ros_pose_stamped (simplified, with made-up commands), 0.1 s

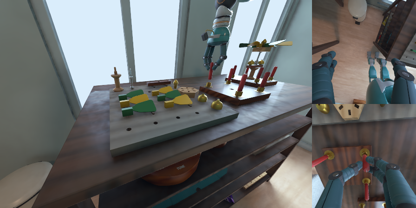R 442 -561 123, -2 0 -100, 97 -23 -2, 3, tips 0 -10 145, 12 12 146, -12 9 146. L 472 243 299, 0 0 -100, 0 -100 0, 126, tips 0 75 145, 12 -74 147, -12 -74 147. Base. Head -35 25. Camera 175 -53 170, 74 -52 -42, -57 -82 0
right_pose: {position: {x: 0.4423, y: -0.5611, z: 0.1231}, orientation: {x: -0.783, y: -0.622, z: 0.008, w: 0.004}}
right_gripper: {position: 0.0035}
right_thumb: {thumb_x: 0.0000, thumb_y: -0.0102, thumb_z: 0.1447}
right_index: {index_x: 0.0115, index_y: 0.0119, index_z: 0.1462}
right_middle: {middle_x: -0.0115, middle_y: 0.0089, middle_z: 0.1460}
left_pose: {position: {x: 0.4725, y: 0.2432, z: 0.2992}, orientation: {x: 1.000, y: 0.000, z: -0.002, w: 0.000}}
left_gripper: {position: 0.1261}
left_thumb: {thumb_x: 0.0000, thumb_y: 0.0751, thumb_z: 0.1454}
left_index: {index_x: 0.0115, index_y: -0.0740, index_z: 0.1466}
left_middle: {middle_x: -0.0115, middle_y: -0.0740, middle_z: 0.1466}
base: {forward: 0.0000, left: 0.0000, turn_left: 0.000}
head: {pan: -0.611, tilt: 0.437}

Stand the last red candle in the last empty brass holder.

right_pose: {position: {x: 0.4401, y: -0.5616, z: 0.1131}, orientation: {x: -0.783, y: -0.622, z: -0.015, w: -0.012}}
right_gripper: {position: 0.0000}
right_thumb: {thumb_x: 0.0000, thumb_y: -0.0012, thumb_z: 0.1407}
right_index: {index_x: 0.0115, index_y: 0.0041, index_z: 0.1432}
right_middle: {middle_x: -0.0115, middle_y: 0.0022, middle_z: 0.1432}
base: {forward: -0.0001, left: -0.0001, turn_left: 0.000}
head: {pan: -0.609, tilt: 0.437}
